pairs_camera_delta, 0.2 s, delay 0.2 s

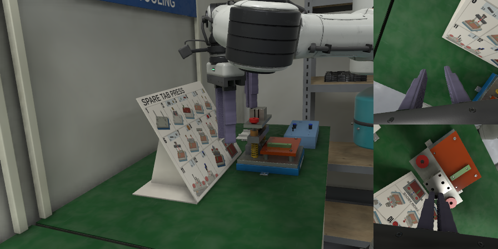R 206 -66 1039, 6 97 22, 40 17 -90, 7. L 92 25 753, 6 97 22, -20 -20 96, 39. Base. Camera 370, -6 -97 -22

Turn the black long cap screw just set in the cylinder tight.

R: position x=+0 y=+0 z=+0 rotation rx=+1.6 ry=+25.9 rz=+5.8 grip=-7 | L: position x=+0 y=+0 z=+0 rotation rx=+0.0 ry=-0.1 rz=-0.1 | base forward=+0 left=+0 turn_left=+0.0
